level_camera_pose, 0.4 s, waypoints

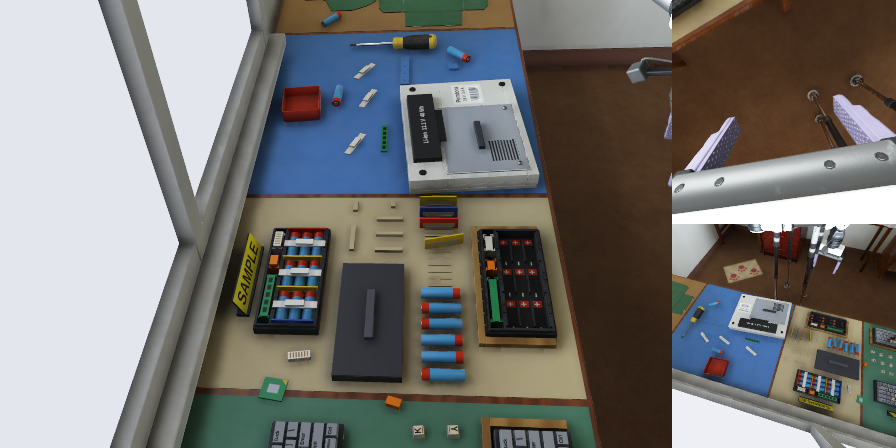R 480 731 872, 0 100 0, 27 0 96, 110. Base. Camera 1679, -5 69 72, 100 8 0
R620683468500600500527500596110 B500500500

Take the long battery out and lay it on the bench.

B588462564
